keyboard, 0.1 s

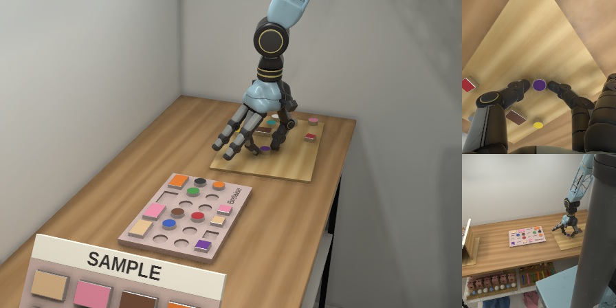R 105 662 1349, 0 100 0, -87 0 -50, 33, tips 0 -29 176, 30 125 157, 0 27 178, -30 122 159. Camera 694, 1 46 89, 100 -3 0

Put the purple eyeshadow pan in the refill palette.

> x3 thumb 0 2 0 middle 0 -3 0 ring 0 -1 1
